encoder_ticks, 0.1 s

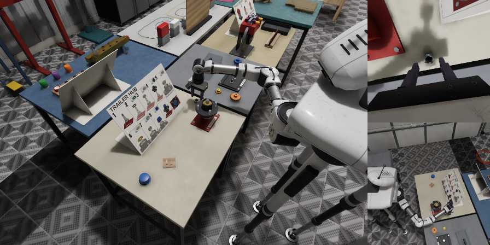R joints 57 88 -90 90 -92 90 -69, 789 -113 47, 0 0 -100, 98 21 0, 51. Torso joints 599. Base. Camera 192 643 944, 44 -47 -77, -73 -68 0
2692,3054,1027,3070,1006,3072,1267,51,599,0,0,2048

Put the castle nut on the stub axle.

2691,3033,1004,3066,985,3049,1266,51,599,0,0,2048
